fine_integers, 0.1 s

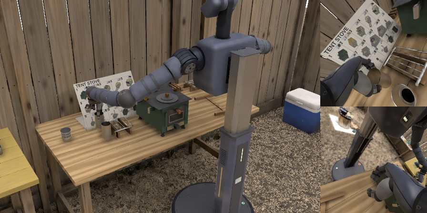R 318 -220 1025, -2 0 -100, -64 77 1, 32, tips 15 23 124, 24 70 125, 6 70 125, -10 40 66, -22 39 59. L 536 492 856, 0 0 -100, -87 49 0, 48, tips 15 -16 125, 24 -78 126, 6 -79 125, -10 -40 60, -21 -39 55. Base. Camera -1136 1202 1836, 73 -51 -46, -57 -82 1
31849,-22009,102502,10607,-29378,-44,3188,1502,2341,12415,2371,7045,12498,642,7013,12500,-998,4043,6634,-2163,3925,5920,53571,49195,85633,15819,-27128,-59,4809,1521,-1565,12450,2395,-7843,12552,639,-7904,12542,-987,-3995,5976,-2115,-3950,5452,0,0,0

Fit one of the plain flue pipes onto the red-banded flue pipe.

31816,-22064,102502,10610,-29387,-52,3192,1518,2337,12417,2369,7052,12496,639,7055,12502,-1001,4058,6637,-2145,3925,5922,53458,46821,90115,15462,-27332,-59,3323,1821,-5265,11350,2195,-5943,12152,587,-5845,11911,-987,-4095,5676,-2115,-4050,5252,0,0,-5
